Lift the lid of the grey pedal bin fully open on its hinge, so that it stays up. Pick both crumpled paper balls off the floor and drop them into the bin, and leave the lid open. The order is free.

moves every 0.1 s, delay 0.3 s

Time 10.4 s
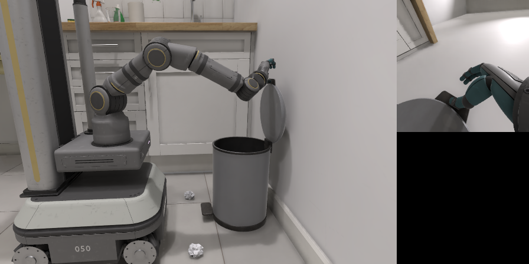C514 R574498496562528574518404521046t513510605i518569605m503569605e470485448

hold
Rt498500500
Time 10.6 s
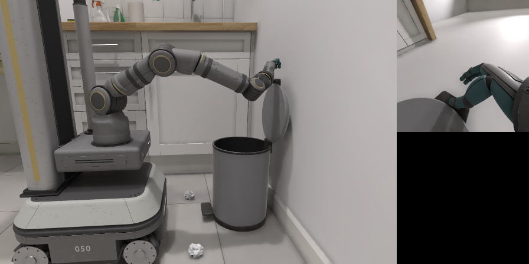C514 R578499496562528573518404521046t513510605i518569605m503569605e472488449

hold
hold
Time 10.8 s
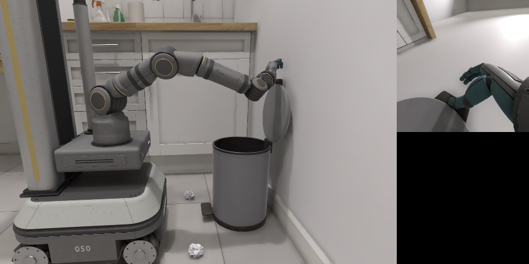C514 R579499496562528573518404521046t515510605i518569605m503569605e473488449

R490502500498498501500t497500499
R478505499495496504500t496500499
R462510500492494506500t498500500
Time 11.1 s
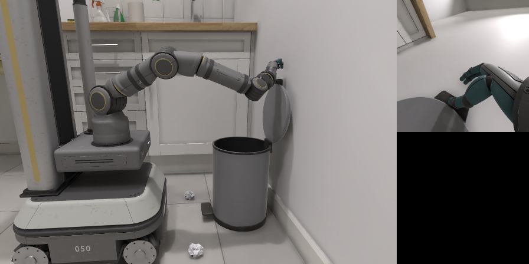C514 R579499496563528573518404521046t514510605i518569605m503569605e472488449

R451516502489492509500t500497500i500503500m500502500
R445525508486490510500t501492500i500509500m500508500
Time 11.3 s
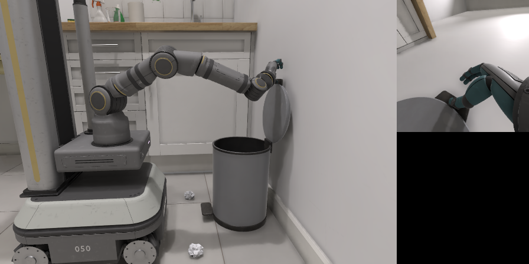C514 R577499496561530573519405523046t512510604i518569605m503569605e471486448

R444533513485488511500t501487500i500514500m500513500
R446540518484487511500t501485500i500512500m500516500
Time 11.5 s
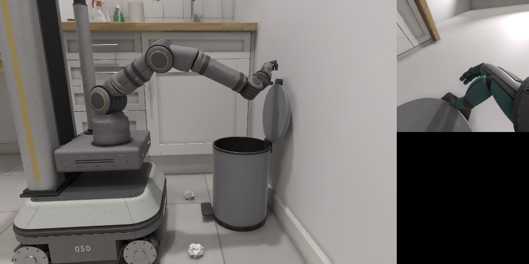C514 R569502496557536574522407529047t511509604i518569605m503569605e467480447

R448545521483487511500i500509500m500511500
R450547523482488510500i500505500
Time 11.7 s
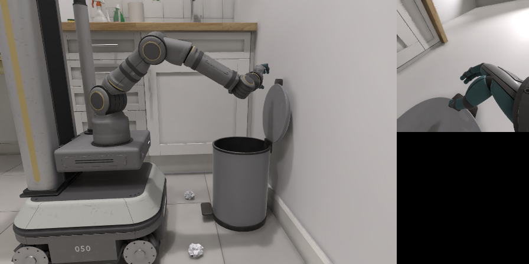C514 R560506498551545573525411537060t512503604i518577606m503576605e462475448

R451547524482488510500
R451547524482488509500t500499500i500501500
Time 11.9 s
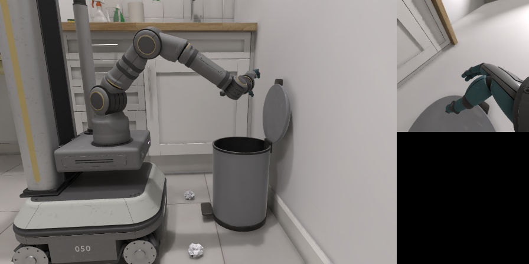C514 R552514501543554572527416547078t513494604i518584605m503585605e459472449

R451547524482487509500
R451547524482487508500
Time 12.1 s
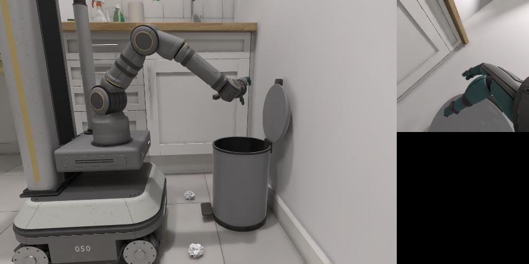C514 R542524505534565568528424559080t513492604i518586605m503587605e457470450

R452547524481488507500
R452547524481488506500
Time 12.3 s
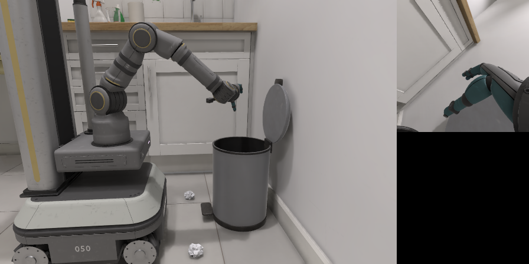C514 R534531509526573563527432568080t513492604i518587605m503587605e456468452

R452547525481488506500
R451548525481488505500
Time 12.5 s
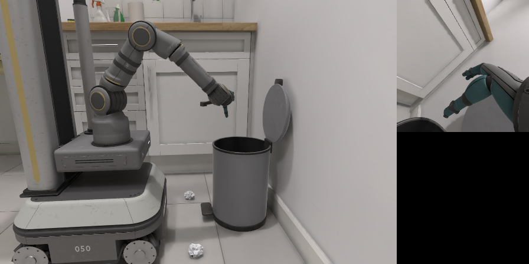C514 R528537512521578559526438574080t513491604i518587605m503587605e455467454

R452548525481488505500
R454550524481488504500
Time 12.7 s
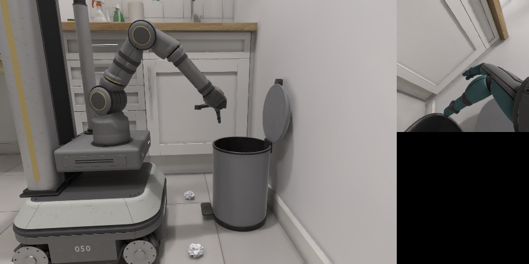C514 R520545516515585551523447582080t513492604i518587605m503587605e454466456

R457553522482489503500
R460557520484490502500
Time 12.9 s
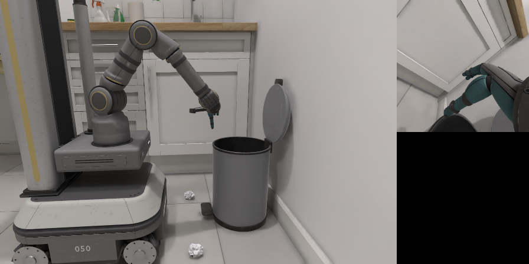C514 R512553519509590543518456588080t513492604i518587605m503587605e455466459

R464561518485491502500
R468563517486491502500
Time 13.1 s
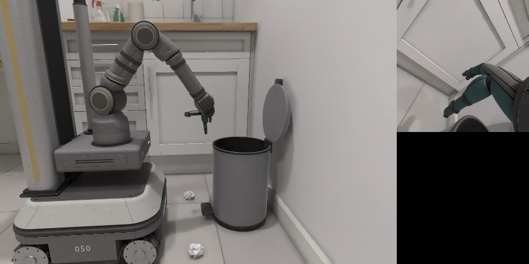C514 R505562523505594534513466593080t513492604i518587605m503587605e456467461

R472565515487492501500
R476567513489493501500
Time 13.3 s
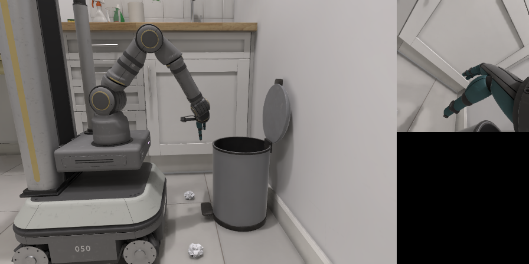C514 R499571525503596526509474596080t513492604i518587605m503587605e460469463

R479569511490494500500
R482570510491495500500
